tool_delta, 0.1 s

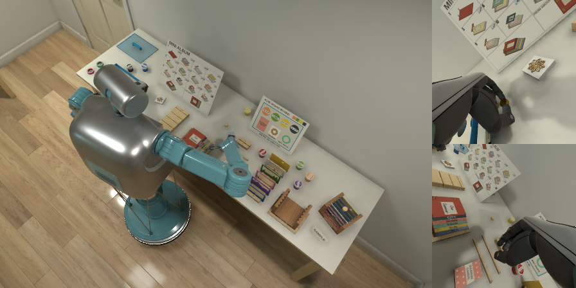R 81 1466 805, 0 100 0, 22 0 98, 11, tips 15 33 125, 22 60 126, 4 60 125. L -443 1622 1258, 0 100 0, -52 0 -86, 5, tips 18 -32 106, 18 -60 108, 7 -44 65. Base. Camera 2438, 1 87 49, 100 -1 0

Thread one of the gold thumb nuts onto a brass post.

R500500500500500500501t500499500i500500500m500500500 L500500469500500498496t500499498i501503498m500500500 B500500500
